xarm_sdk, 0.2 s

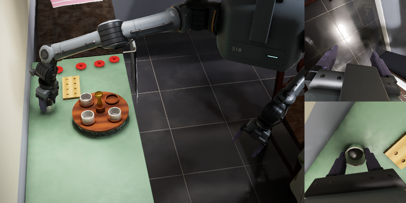R 313 -815 896, -2 -17 -98, -99 15 0, 51. L 161 34 789, 26 -38 -89, -15 -92 35, 94. Base. Camera 1464 86 2193, -69 -25 -68, -34 94 0
right.set_servo_cartesian([312.6, -814.8, 895.9, -179.9, -10.1, -98.8])
right.set_gripper_position(460)
left.set_servo_cartesian([161.0, 34.5, 788.9, 158.2, -17.5, -2.5])
left.set_gripper_position(850)
base.move(0.0, 0.0, 0.0)

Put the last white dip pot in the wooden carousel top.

right.set_servo_cartesian([312.1, -813.9, 929.9, -179.9, -10.1, -98.8])
right.set_gripper_position(406)
left.set_servo_cartesian([161.6, 34.3, 788.8, 158.2, -17.6, -2.5])
